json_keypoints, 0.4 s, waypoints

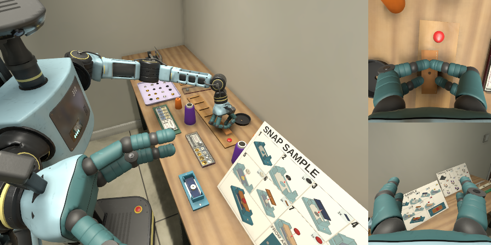R 408 -393 491, 100 -3 -7, -4 -97 -22, 112, tips 19 -66 131, 19 66 131, -19 66 131, -19 -66 131. L 636 194 20, 14 -33 -93, -92 -39 0, 0, tips 19 6 109, 19 -7 109, -19 -18 110, -19 18 110. Base. Camera 433 -515 703, 2 75 -66, 100 -6 -4
{"right": {"points": [288.5, -389.6, 500.0, 411.0, -328.9, 506.1, 405.2, -457.1, 476.6], "thumb": [18.6, -65.9, 131.2], "index": [18.6, 65.7, 131.2], "middle": [-18.6, 65.7, 131.2], "ring": [-18.6, -65.7, 131.2]}, "left": {"points": [619.7, 233.6, 131.8, 626.9, 190.1, 19.8, 645.3, 197.9, 19.7], "thumb": [18.6, 6.0, 108.7], "index": [18.6, -6.7, 108.8], "middle": [-18.6, -18.3, 110.1], "ring": [-18.6, 18.0, 110.3]}, "base": [0.0, 0.0, 0.000]}

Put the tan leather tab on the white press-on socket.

{"right": {"points": [288.1, -389.9, 499.9, 410.6, -329.2, 506.1, 404.8, -457.5, 476.6]}, "left": {"points": [526.2, 89.6, 194.3, 556.9, 68.8, 79.7, 575.0, 76.3, 85.0], "thumb": [18.6, 4.6, 108.1], "index": [18.6, -5.2, 107.2], "middle": [-18.6, -13.5, 107.9], "ring": [-18.6, 13.2, 108.0]}, "base": [-0.1, 0.1, 0.000]}
